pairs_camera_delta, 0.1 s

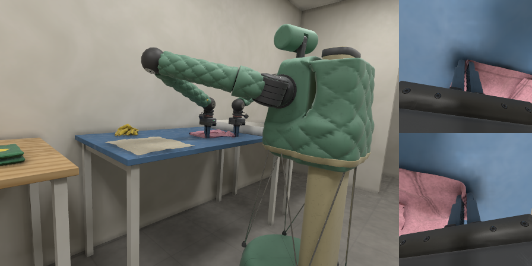R 257 15 1575, -4 99 14, 69 13 -71, 7. L 50 21 1467, -4 99 14, -69 -13 71, 6. Base. Camera 1040, 4 -99 -14

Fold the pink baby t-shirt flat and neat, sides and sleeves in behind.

R: position x=-2 y=+1 z=+3 rotation rx=-0.1 ry=+0.0 rz=-0.1 grip=-1 | L: position x=-2 y=+1 z=+2 rotation rx=+0.0 ry=-0.1 rz=-0.1 grip=-1 | base forward=+0 left=+0 turn_left=+0.0
